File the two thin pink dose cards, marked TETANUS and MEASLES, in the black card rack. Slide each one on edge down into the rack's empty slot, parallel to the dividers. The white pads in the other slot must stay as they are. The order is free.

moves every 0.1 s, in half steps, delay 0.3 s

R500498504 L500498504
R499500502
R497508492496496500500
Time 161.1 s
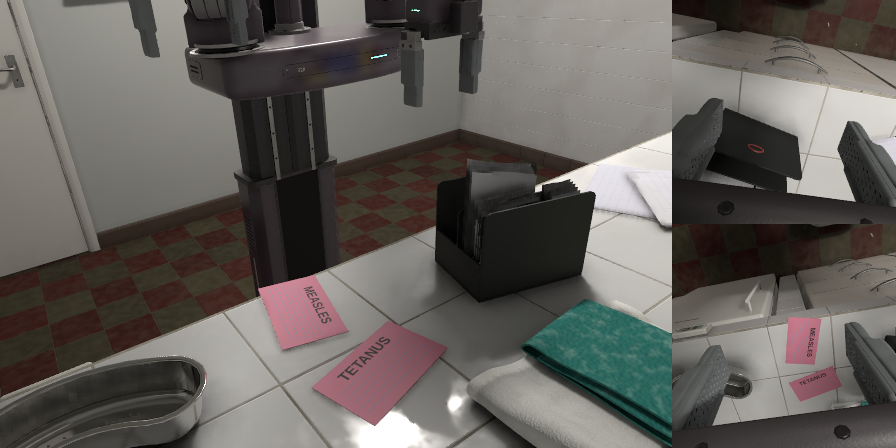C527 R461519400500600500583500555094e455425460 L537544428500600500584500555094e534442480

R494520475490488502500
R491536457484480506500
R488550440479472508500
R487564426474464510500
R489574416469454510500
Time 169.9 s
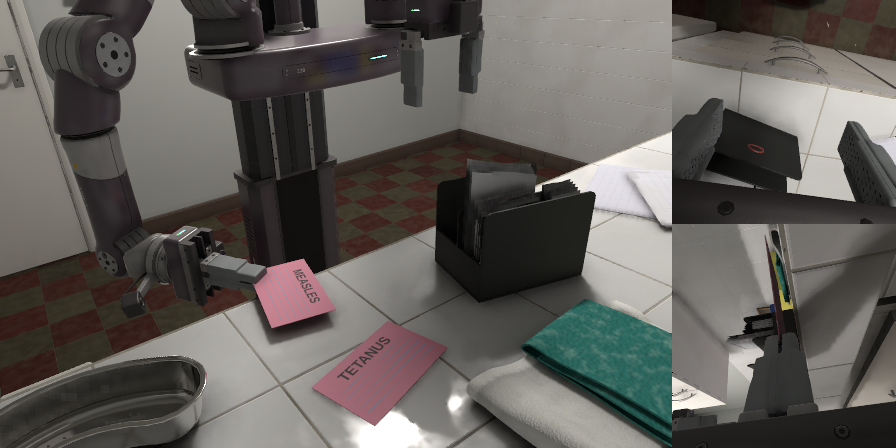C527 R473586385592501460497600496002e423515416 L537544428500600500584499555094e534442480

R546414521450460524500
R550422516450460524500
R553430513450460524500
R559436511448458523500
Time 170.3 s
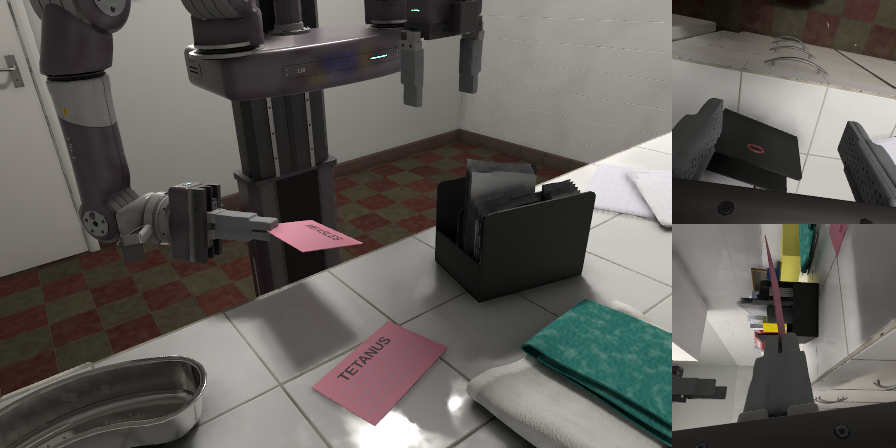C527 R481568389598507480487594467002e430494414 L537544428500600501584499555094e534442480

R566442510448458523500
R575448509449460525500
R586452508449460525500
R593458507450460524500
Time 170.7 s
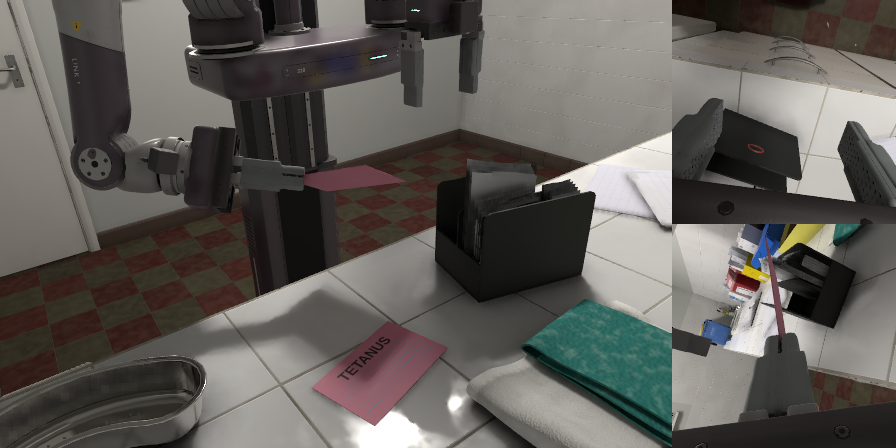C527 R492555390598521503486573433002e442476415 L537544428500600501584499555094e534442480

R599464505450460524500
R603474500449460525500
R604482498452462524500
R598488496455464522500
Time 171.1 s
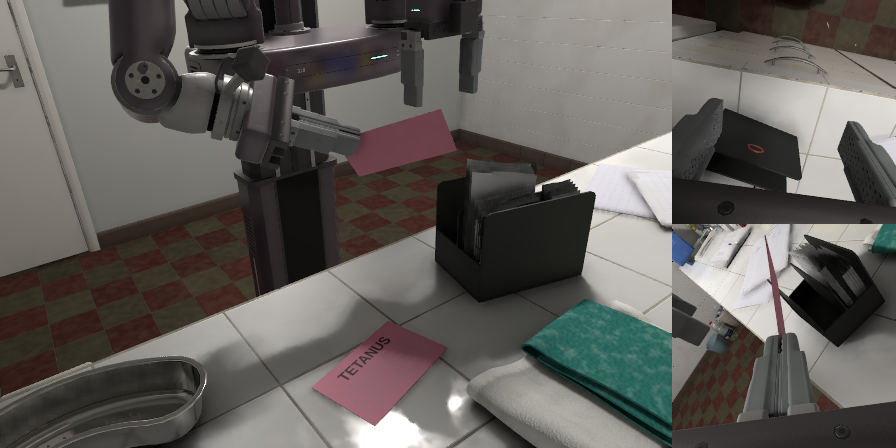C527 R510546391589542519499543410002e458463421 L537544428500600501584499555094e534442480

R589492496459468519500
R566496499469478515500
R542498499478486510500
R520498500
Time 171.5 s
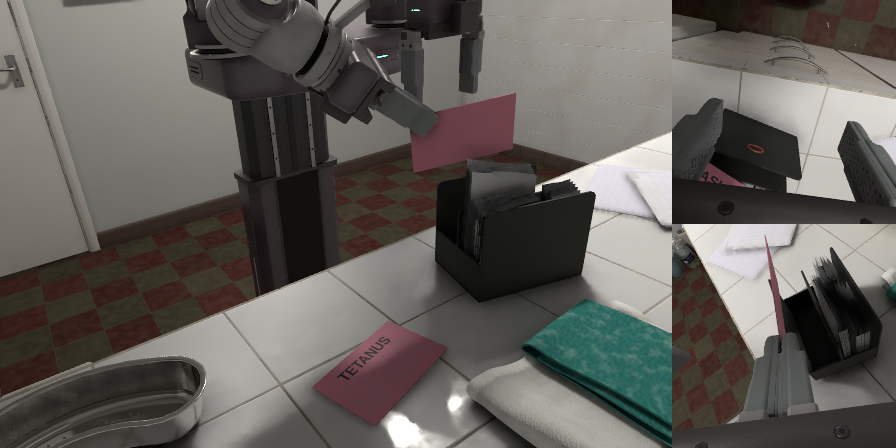C527 R531542390574563523520513403002e473458426 L537544428500600500584499555094e534442480

R506498501496498500500
hold
hold
R499504502498502499500
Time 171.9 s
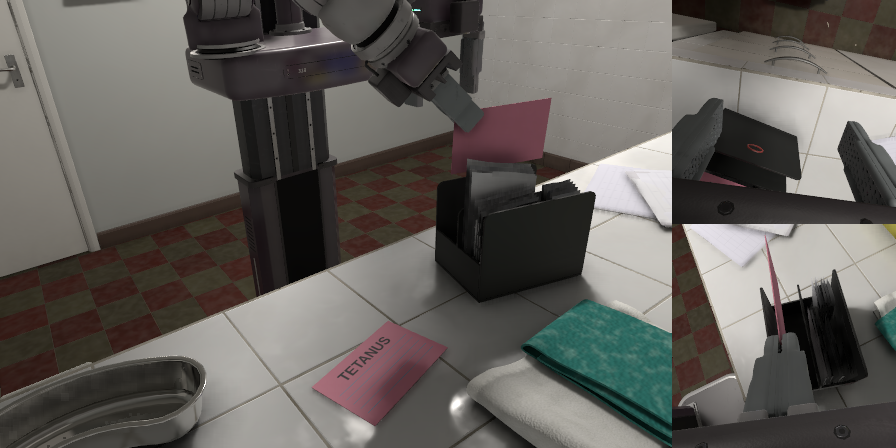C527 R539542390568571521528502404002e477458427 L538544428500600500584500555094e534441481

R499512502496502498500
R499530502495502498500
R499548502495502498500
R499564502495502498500
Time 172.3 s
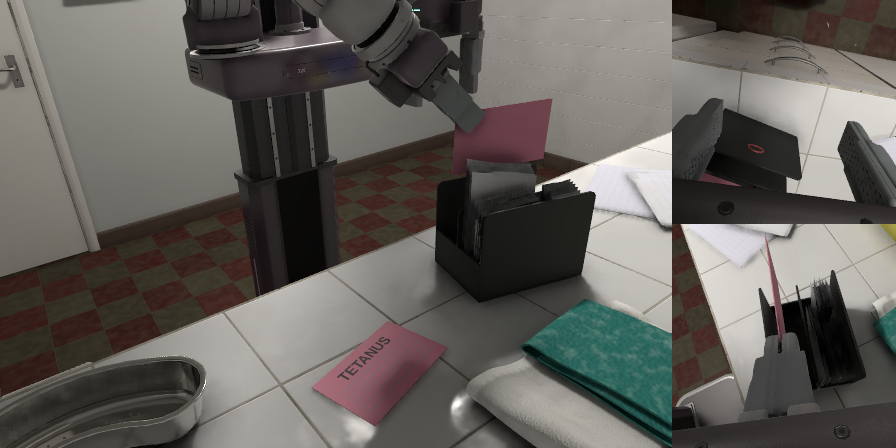C527 R539543390568570520528500404002e477458427 L537544428500600500584500555094e534441481

R499574502
R501574503
R501570503
R501562503
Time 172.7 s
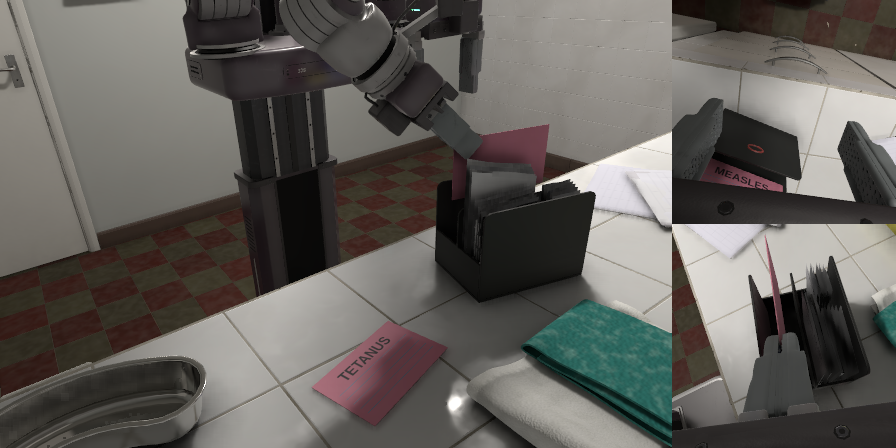C527 R539554389569570517527497404002e478466424 L537544428500600500584500555094e534441481

R499552502
R500538500
R501528498
R500516500
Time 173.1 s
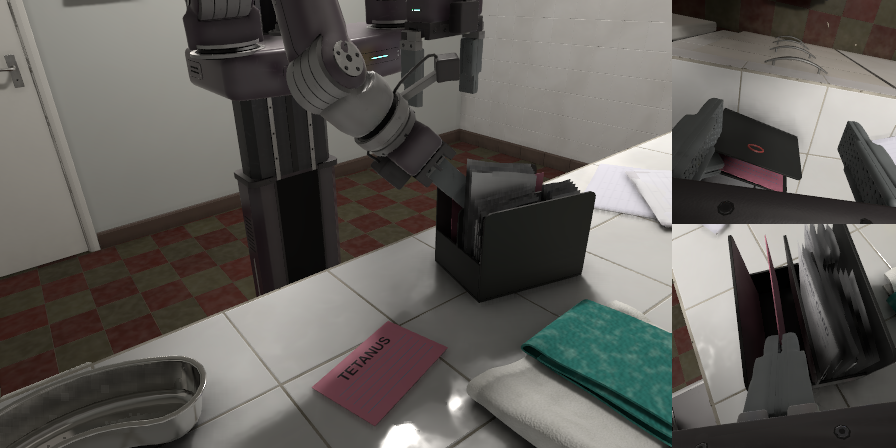C527 R539569389569570517527497404002e480476420 L537544428500600500584500555094e534441481

R500508500
hold
hold
hold
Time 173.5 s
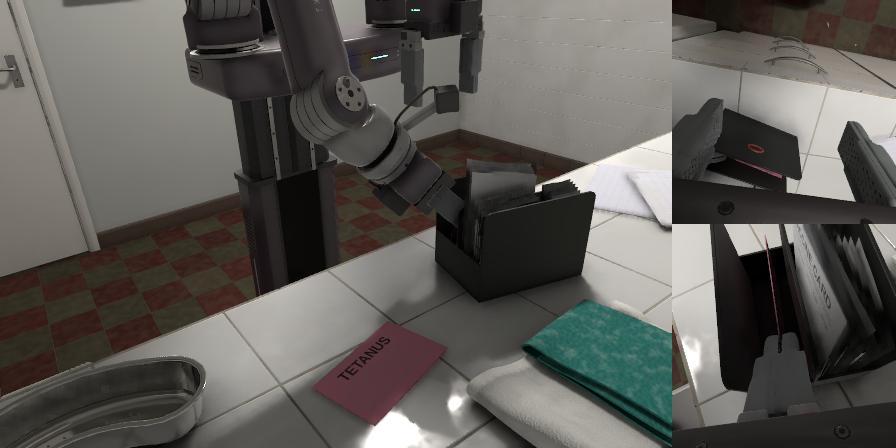C527 R539574389569570517527496404002e481479418 L537544428500600500584500555094e534441481

R501498503500500500510
R501498503500500500506
hold
hold
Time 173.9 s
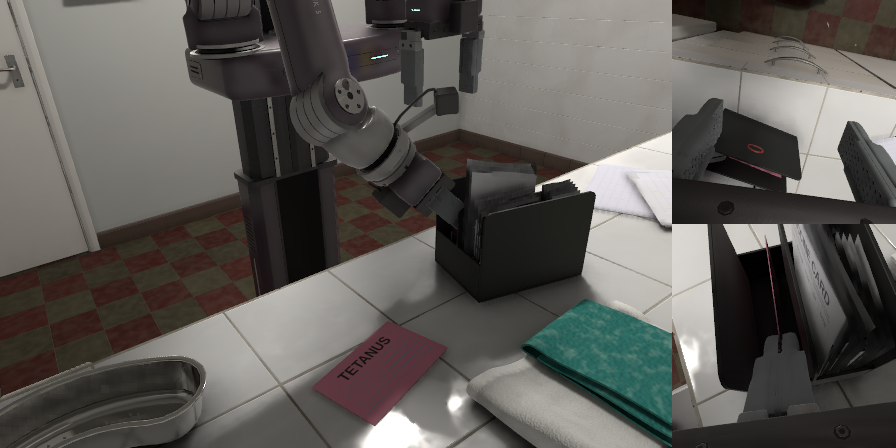C527 R539574389569570517526496404003e481479418 L537544428500600500584500555094e534441480

R497494501
R492488499
R487484494
R484480493
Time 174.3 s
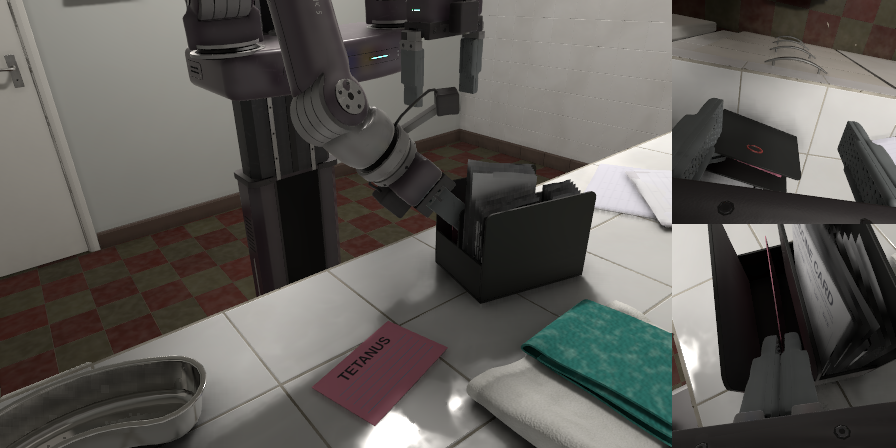C527 R539574388569570517527496404005e481479418 L537544428500600500584500555094e534441481

R480476491
R473468492
R466464493
R459458493
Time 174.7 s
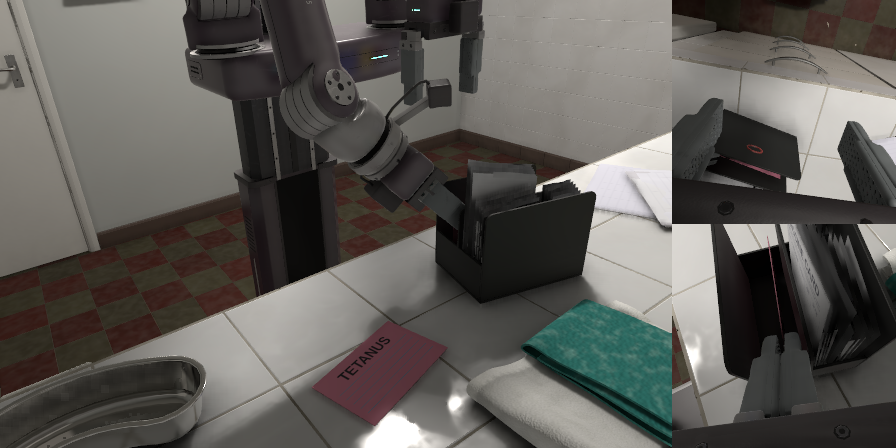C527 R536571386570570516526496404005e478476418 L537544428500600500584500555094e534441481

R466466493504502500500
R478480490510510498500
R487494485520520496500
R485500476530534492500
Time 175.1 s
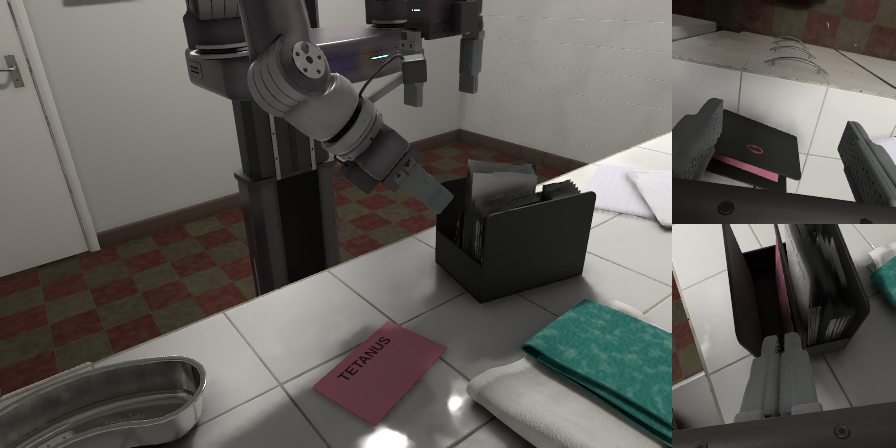C527 R528563384570570516526497403005e473471419 L537544428500600500584500555094e534441481

R480502467539542487500
R478502462541548486500
R476502461543550487500
R476504461546550486500
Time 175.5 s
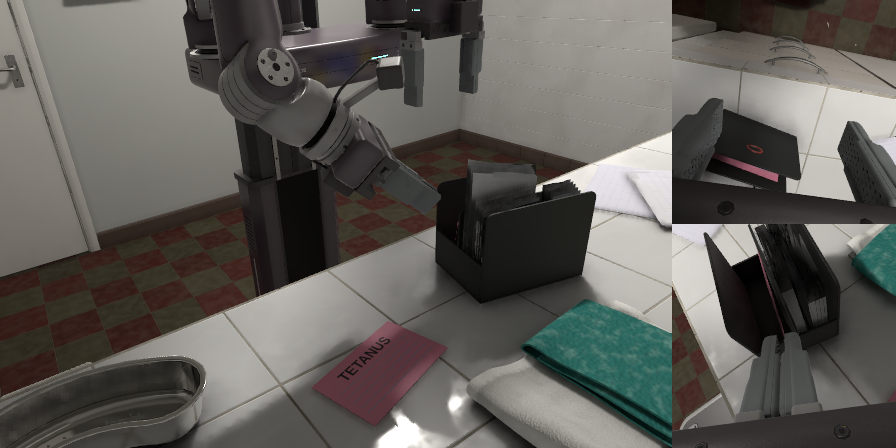C527 R525563379577562514505516401005e469474415 L538544428500600500584500555094e534441481

R475506458546552486500
R477508459543550487500
R475508458543550487500
R475510458543550487500
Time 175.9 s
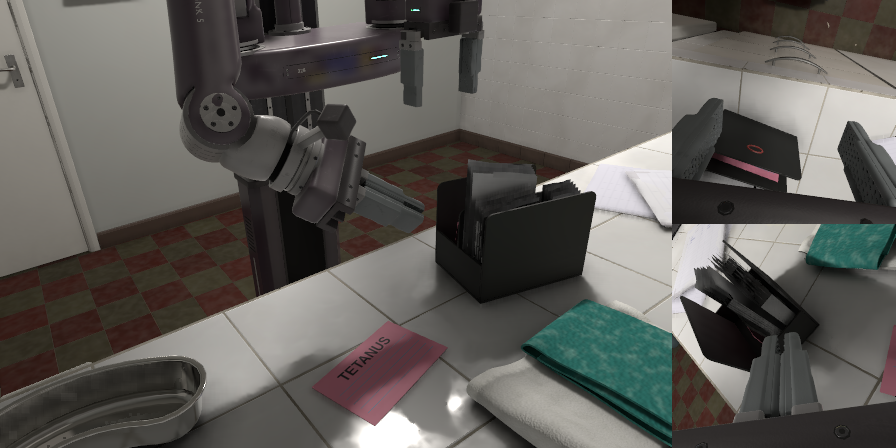C527 R519564370586550503475548416005e463480411 L537544428500600500584500555094e534441481

R475512458545552487500
R475512458545552487500
R475514458545552487500
R473516457543550487500
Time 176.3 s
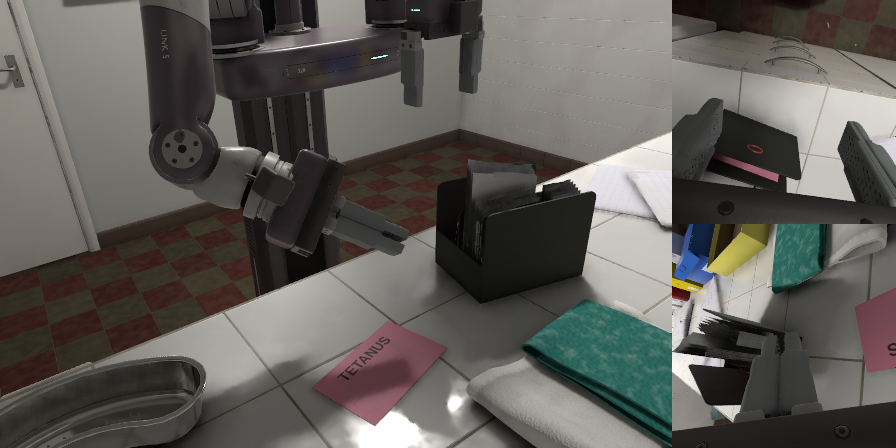C527 R514567361589543486456574449005e459485408 L537544428500600500584500555094e534441481

R474520460543550487500
R477520463541548488500
R483518470535540490500
R487512481525528494500
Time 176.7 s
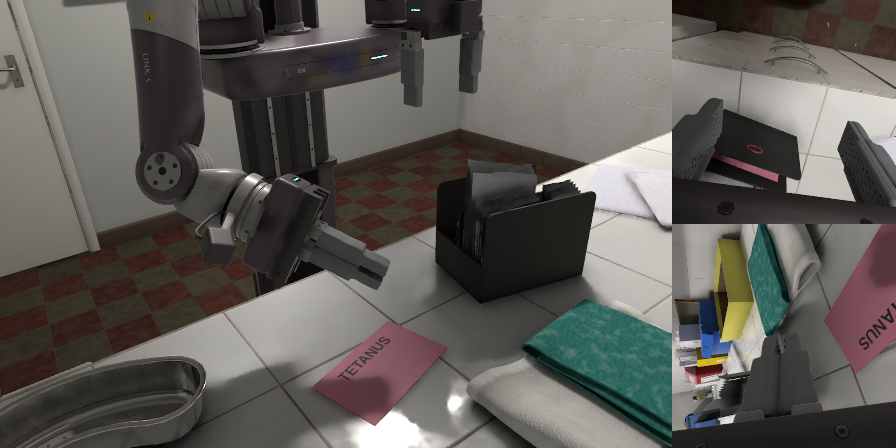C527 R508571351585541468454589493005e457488407 L537544428500600500584500555094e534441481

R493506490514516498500
R498502499
R501500503500502500500
R501498503
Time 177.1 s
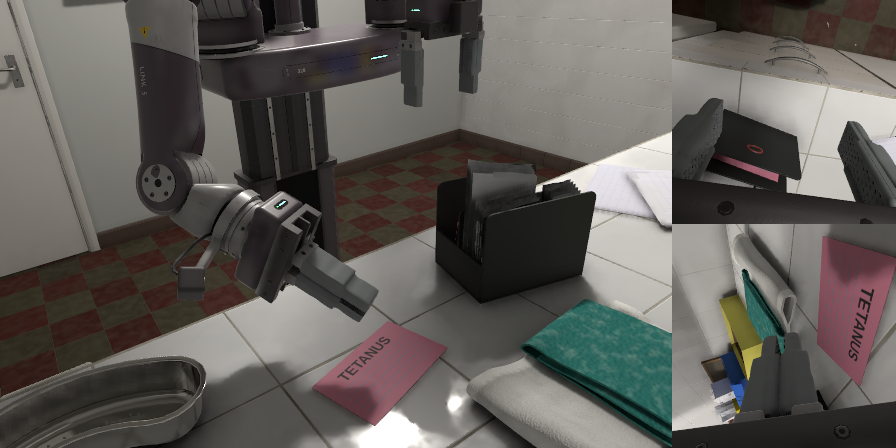C527 R505574346580544459461590520005e457489407 L537544428500600500584500555094e534441481

hold
R504500500500500500540
R514508498500500500540
R525518494499500502540
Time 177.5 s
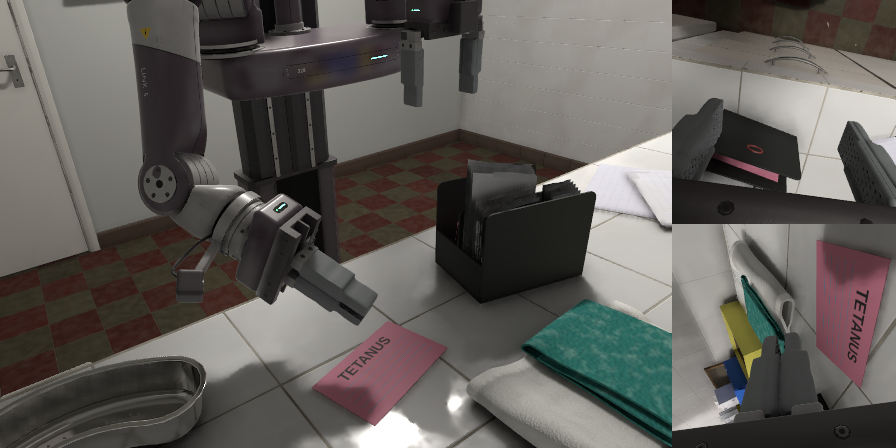C527 R505574346580544458462590521005e457489407 L537544428500600500584500555094e534441481

R534528487497500501515
R532530488
R521528492
R507518499
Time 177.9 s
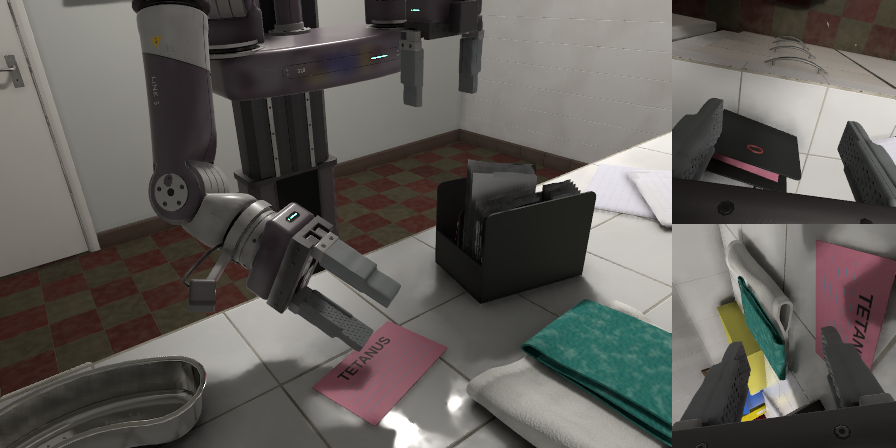C527 R509578344579544458461590521060e460494406 L537544428500600500584500555094e534441481

R499510508500504500500
R487506525499510502500
R474506543501518503500
R460506561502526501500
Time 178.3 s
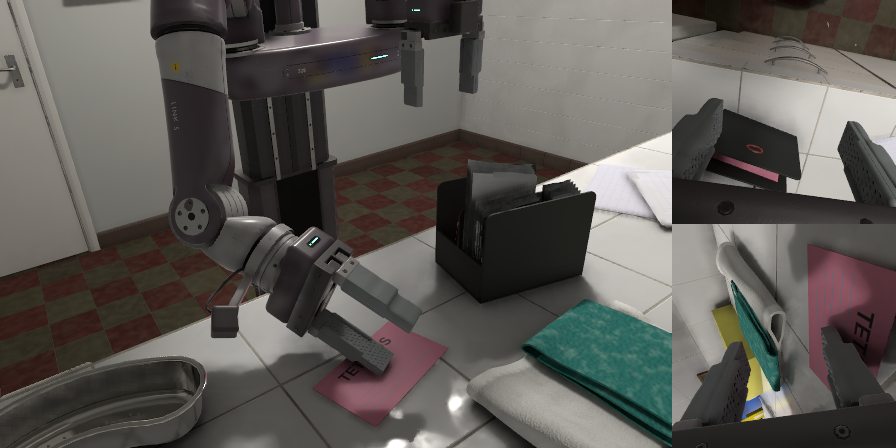C527 R512582343579543457462590520059e462498405 L537544428500600500584500555094e534441481

R452506573504532502500e496466523 Le499502497
R447506579504534502500
R446506581504534502500
R445506578504536502500
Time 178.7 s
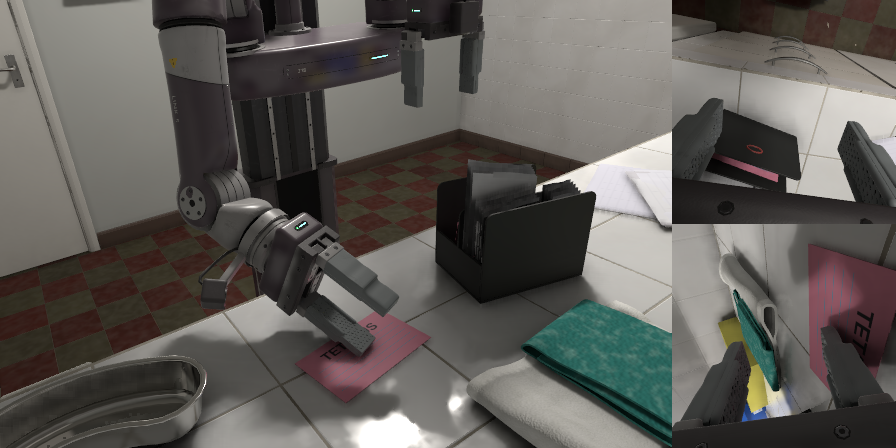C527 R505582352571542444466591525059e461492409 L537544428500600501584500555094e534442480

R445506578504536502500
R448506576504532502500
R454506567504528502500
R464500552504520502500
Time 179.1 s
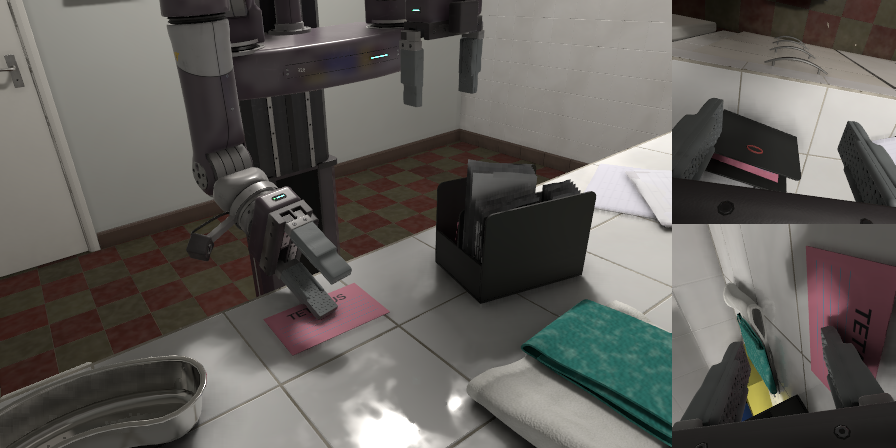C527 R494582367555542428474591533059e461488415 L537544428500600501584500555094e534442480

R473490536503510499500
R470482522496494494500
R459476519491478487500
R441478524485464480500
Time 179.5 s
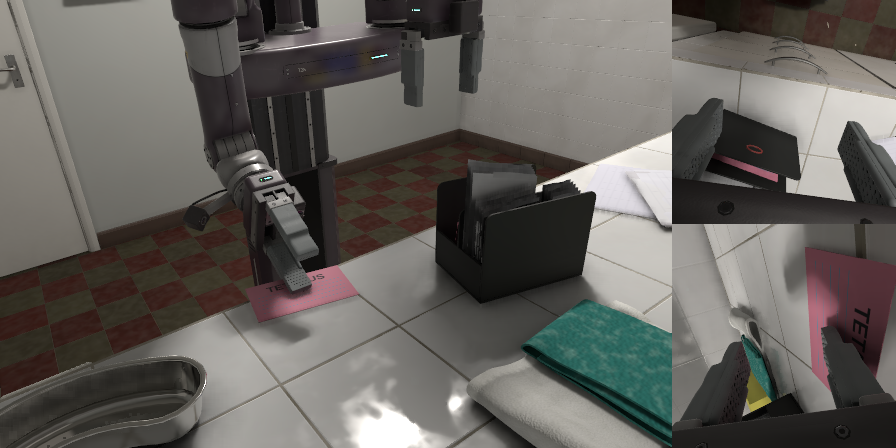C527 R486581378544543421479590537060e461488418 L537544428500600500584500555094e534442480

R424482532480452476500
R421496535477448474500
R428512533477448474500
R448532527479450478500
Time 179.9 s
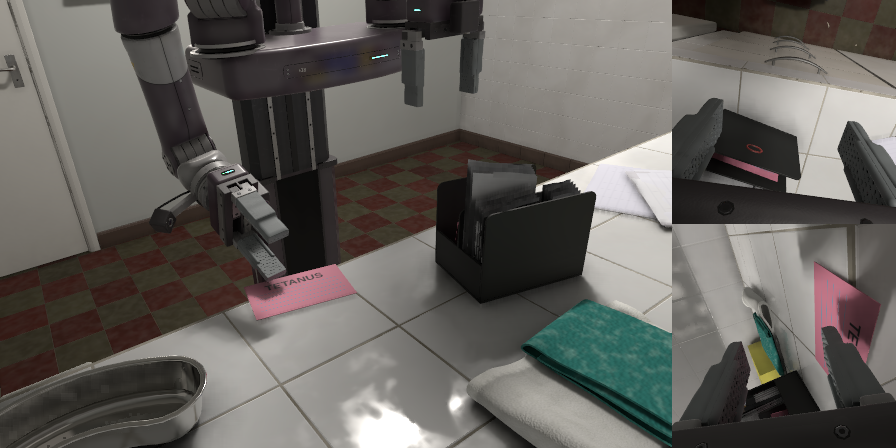C527 R475578382566529430483596524060e435492419 L537544428500600500584500555094e534441480

R471554520482456481500
R492558514488466483500
R500546509490476489500
R502526505494486495500
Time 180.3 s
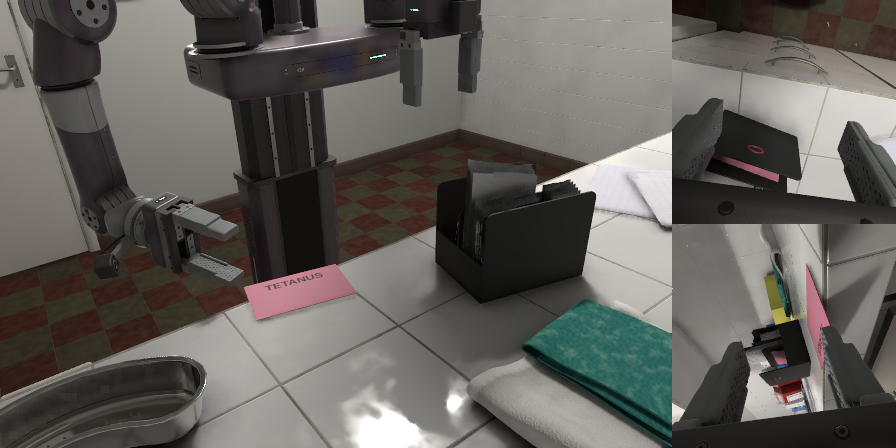C527 R463584387589507455494600505060e417512422 L537544428500600500584500555094e535441480

R500510504
R500500504500500500500
hold
hold
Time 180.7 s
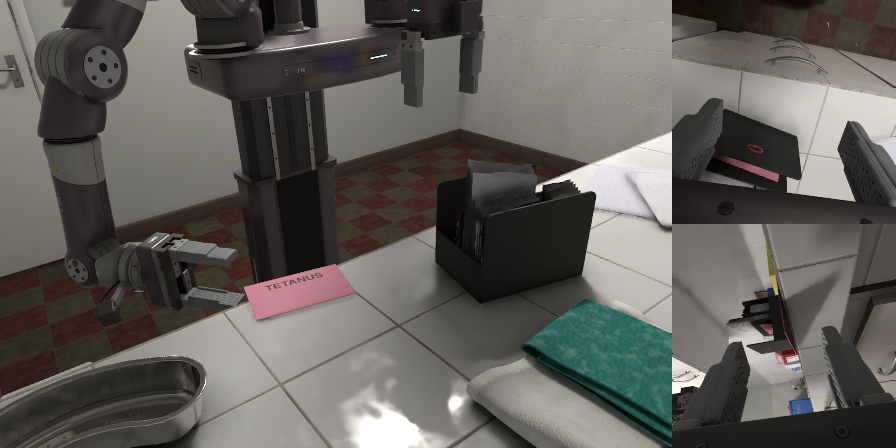C527 R463591388594500466500600500060e417524422 L537544428500600500584500555094e534441480

R510498492500494500493
R520498485500488500500
R535498481500486500500
R545498483500490500493
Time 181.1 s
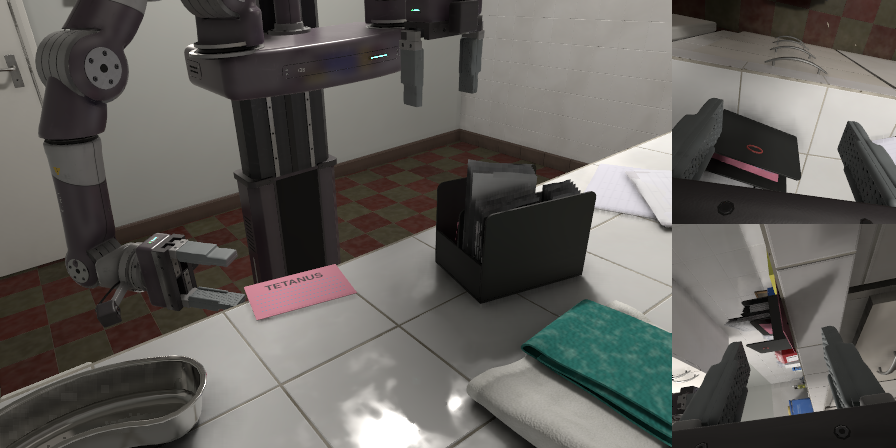C527 R464591387595500468500600500058e418524421 L537544428500600500584500555094e534442480

R538498489500494500500
R523498497500498500493
R510498502
R505498502500500500493
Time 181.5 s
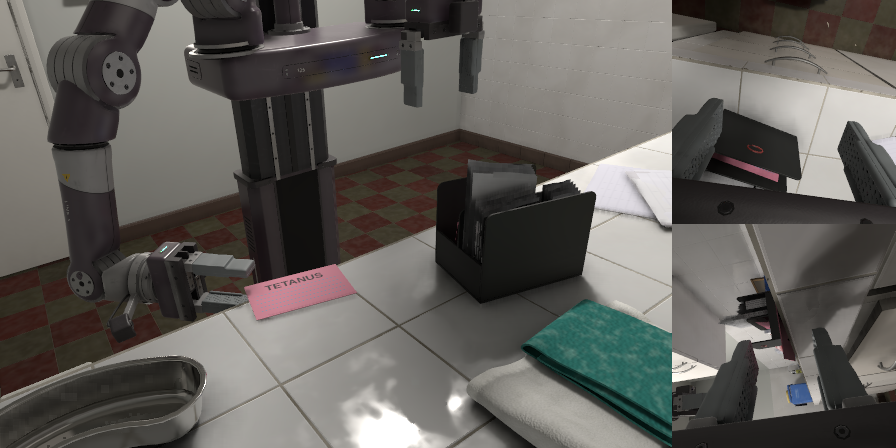C527 R472591383597500475500600500046e424525417 L537544427500600500584500555094e534441480

hold
R504496500500500500494
hold
R504496500500502500493
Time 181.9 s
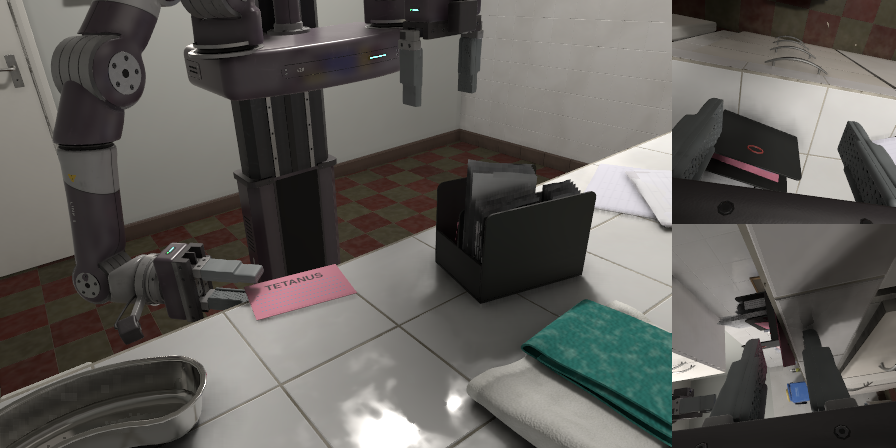C527 R472591383597500476500600500032e425525417 L537544428500600500584500555094e534441480

hold
R503496499498500499493
hold
R503494499498500499495
